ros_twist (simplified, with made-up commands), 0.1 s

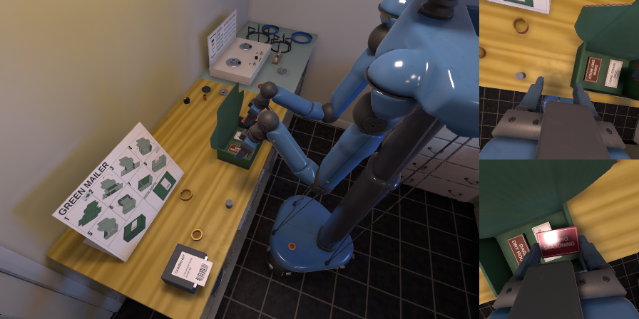R 523 -91 124, 34 -6 -94, -17 -99 1, 76. L 457 201 214, 41 0 -91, 1 -100 0, 60. Base. Camera 224 821 1003, 22 -58 -79, -92 -39 3

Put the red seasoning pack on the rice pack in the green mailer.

right_twist: {linear: {x: -0.005, y: 0.171, z: -0.099}, angular: {x: -0.02, y: 0.01, z: 0.54}}
right_gripper: {position: 0.073}
left_twist: {linear: {x: 0.000, y: 0.000, z: 0.000}, angular: {x: 0.00, y: 0.00, z: 0.00}}
left_gripper: {position: 0.060}
cmd_vel: {linear: {x: 0.000, y: 0.000}, angular: {z: 0.00}}
